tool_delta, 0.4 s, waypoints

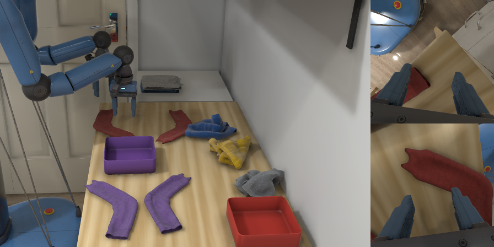R -206 725 1607, -1 100 0, -100 -1 2, 59. L -319 733 1835, 0 100 1, 75 0 66, 65. Base. Camera 1590, 1 43 90, 100 -3 0

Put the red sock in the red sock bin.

R513487514501500470497 L465493510500499520495 B500500500
